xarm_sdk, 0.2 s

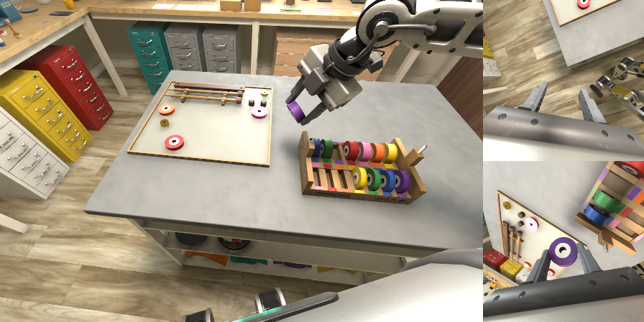R 444 -235 141, 30 25 -92, -88 -30 -37, 51. L 335 327 217, 31 -15 -94, -79 -59 -17, 61. Base. Head -14 52. Camera 113 -18 428, 60 -15 -79, -24 -97 0
right.set_servo_cartesian([443.9, -235.5, 141.0, -158.2, 7.2, -68.3])
right.set_gripper_position(391)
left.set_servo_cartesian([335.3, 327.3, 216.8, -169.7, -17.4, -56.7])
left.set_gripper_position(469)
base.move(0.0, 0.0, 0.0)
head.move(-14.1, 51.9)

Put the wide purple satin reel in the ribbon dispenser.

right.set_servo_cartesian([416.6, -286.8, 139.0, -161.3, 18.8, -78.1])
right.set_gripper_position(346)
left.set_servo_cartesian([335.0, 327.4, 216.8, -169.7, -17.3, -56.6])
